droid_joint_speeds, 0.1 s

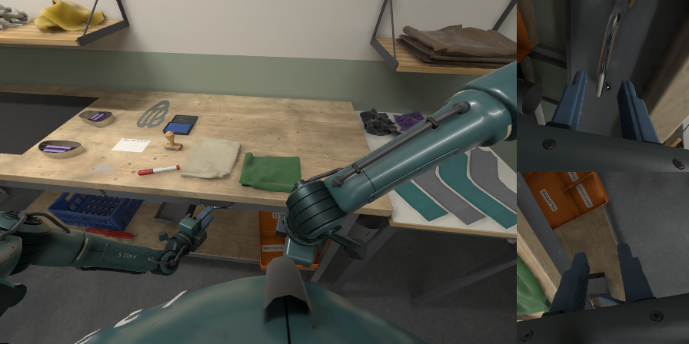R joints 110 14 -124 130 71 -62 37, 327 -49 754, 26 1 -97, -96 14 -26, 30. L joints 48 43 -117 81 -66 -54 58, 493 216 563, 92 -31 -25, 24 -8 97, 32. Torso joints 503. Base. Head 6 46. Camera 110 8 1187, 69 7 -72, 10 -100 0

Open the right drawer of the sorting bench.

[0.00, 0.00, 0.00, 0.00, 0.00, 0.00, 0.00, 0.73, 0.01, -0.20, 0.07, -0.32, 0.00, 0.14, 0.12, 0.71, 0.000, 0.000, 0.000, 0.00, 0.00, 0.00]
